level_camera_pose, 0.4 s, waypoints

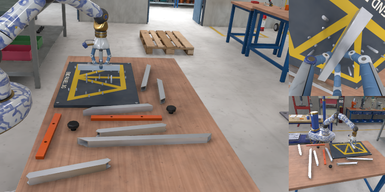R -196 519 1485, 0 100 0, -12 0 99, 33, tips 0 -22 148, 22 14 148, -21 14 148. Base. Camera 604, 2 42 91, 100 -6 0
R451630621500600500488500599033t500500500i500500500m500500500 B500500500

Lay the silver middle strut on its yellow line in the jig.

R451632622500600500488500599018t500522489i484484491m515484491 B500500501
